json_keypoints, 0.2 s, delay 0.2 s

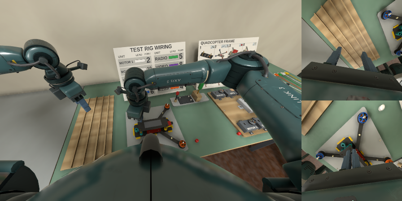R 352 47 83, 0 0 -100, 97 -24 0, 5. L 377 286 149, 1 1 -100, -58 -81 -1, 62. Base. Head 0 48. Camera 108 0 473, 67 0 -74, 0 -100 0
{"right": {"points": [351.5, 47.1, 203.0, 339.8, 50.4, 83.0, 364.2, 44.4, 83.0]}, "left": {"points": [375.3, 285.7, 269.2, 352.7, 253.2, 148.8, 400.6, 319.5, 149.7]}, "base": [0.0, 0.0, 0.000], "head": [0.001, 0.837]}

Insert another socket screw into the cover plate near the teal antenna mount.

{"right": {"points": [347.5, 52.9, 200.9, 338.0, 54.9, 80.9, 357.7, 51.6, 80.9]}, "left": {"points": [375.3, 285.6, 269.1, 352.7, 253.1, 148.7, 400.5, 319.4, 149.6]}}
